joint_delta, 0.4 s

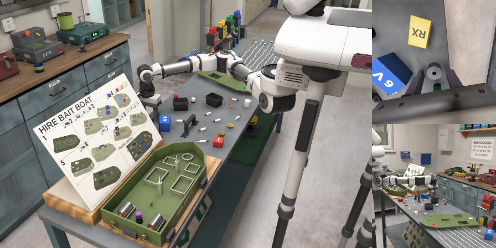R joints 44 92 -93 89 -88 88 -49, 801 -1 21, -1 -1 -100, 100 6 -1, 50. Torso joints 631. Base. Camera 76 1023 790, 39 -74 -55, -89 -45 -2

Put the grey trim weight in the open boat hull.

R500500500499500500500460
